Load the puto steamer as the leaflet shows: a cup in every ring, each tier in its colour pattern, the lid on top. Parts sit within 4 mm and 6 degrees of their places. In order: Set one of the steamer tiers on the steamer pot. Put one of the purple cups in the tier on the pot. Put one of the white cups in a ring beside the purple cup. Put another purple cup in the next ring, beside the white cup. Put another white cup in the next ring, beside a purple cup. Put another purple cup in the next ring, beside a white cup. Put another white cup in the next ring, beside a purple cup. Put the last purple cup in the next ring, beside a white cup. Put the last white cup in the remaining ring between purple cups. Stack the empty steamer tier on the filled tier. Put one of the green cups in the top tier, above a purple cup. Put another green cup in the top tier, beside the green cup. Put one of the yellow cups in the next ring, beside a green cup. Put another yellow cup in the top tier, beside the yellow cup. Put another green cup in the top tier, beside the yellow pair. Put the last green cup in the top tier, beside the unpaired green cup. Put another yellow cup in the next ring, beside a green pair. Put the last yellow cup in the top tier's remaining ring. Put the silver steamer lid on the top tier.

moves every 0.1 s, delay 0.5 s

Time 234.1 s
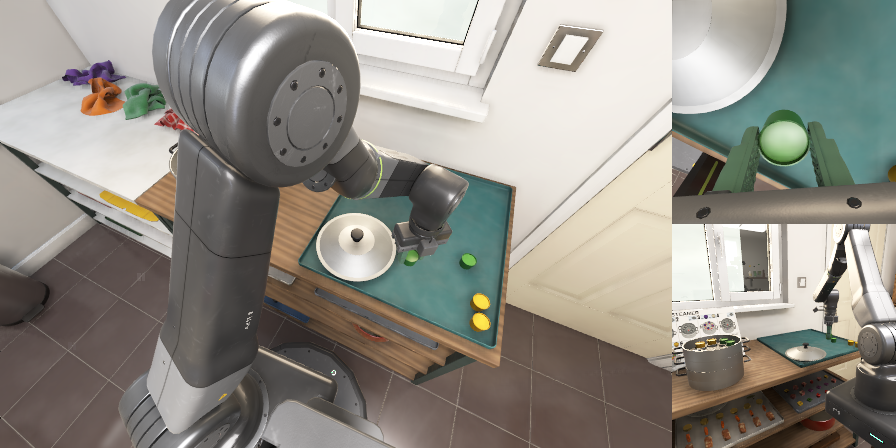C554 R543643332500600500598500520038e487522295

R453487525500507500500
R453488525500506501500
R453488525501506501500
R453488525501506501500
R453488525500506500500
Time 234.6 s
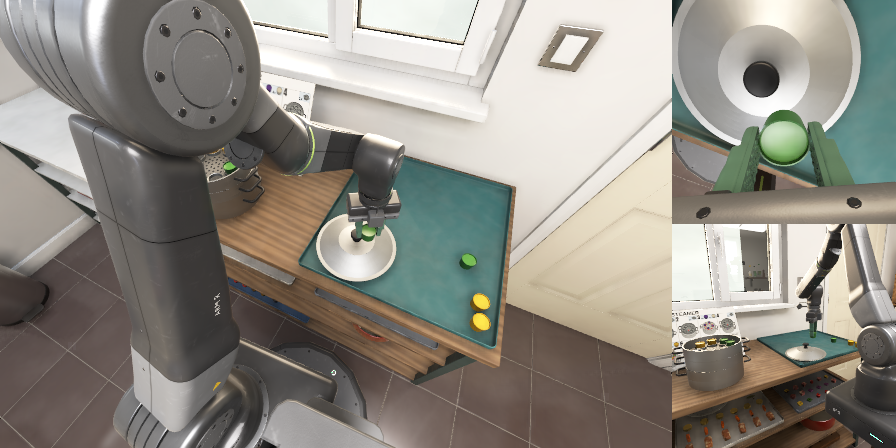C554 R518637346500600500600500508038e471517295

R453488525500506500500
R453488524500507501500
R453488525501507501500
R453488525501506500500
R454488524500506500500
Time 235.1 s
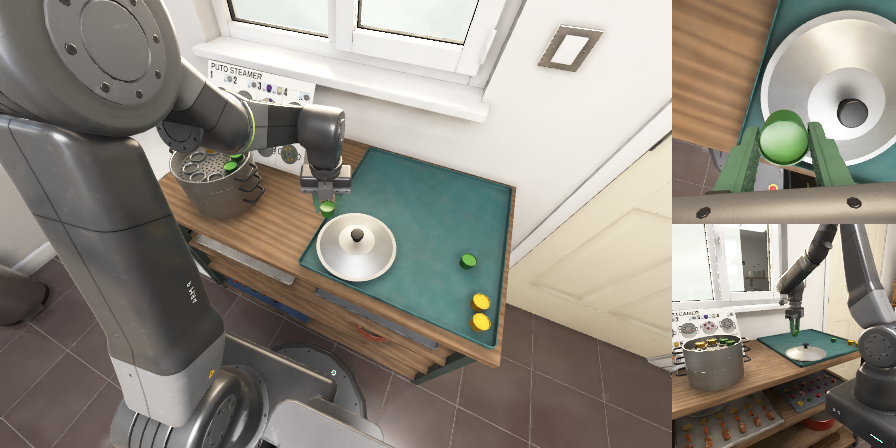C554 R492630360500600500600500496038e458514295

R454488525500506501500
R454488525500506501500
R453488524500506500500
R453488524501507500500
R454489525501507501500
